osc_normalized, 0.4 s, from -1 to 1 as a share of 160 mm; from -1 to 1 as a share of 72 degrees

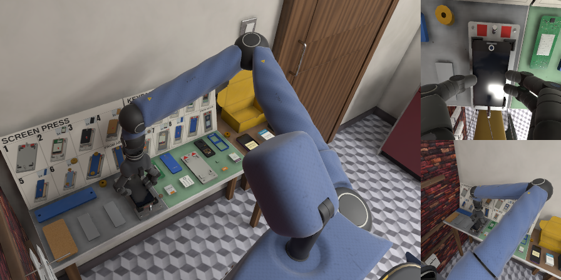R 677 -21 42, 0 0 -100, -7 -100 0, 54, tips 0 -39 166, 15 37 166, -15 37 165. Base. Camera -37 348 1057, 51 -52 -69, -64 -76 9

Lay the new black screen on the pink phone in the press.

[0.004, -0.016, -0.045, 0.000, 0.000, 0.000, 0.49, 0.000, 0.000, 0.000, 0.000, 0.000, 0.000, 0.000, 0.000, 0.000, 0.000, 0.000, 0.000]
